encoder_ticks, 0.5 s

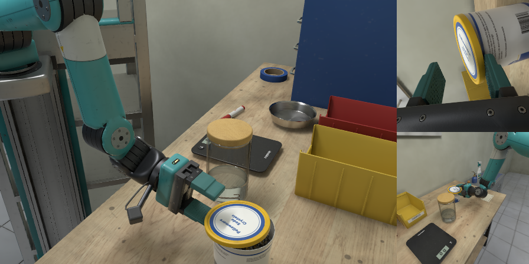R joints -29 67 105 -31 -67 59, 708 258 129, 74 64 -21, -16 -14 -98, 58. Torso joints 857. Camera 1196 86 577, -83 25 -50, 29 96 0
1713,2809,3247,1699,1285,2717,58,857

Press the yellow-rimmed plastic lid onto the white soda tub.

1725,2793,3280,1652,1278,2668,58,857
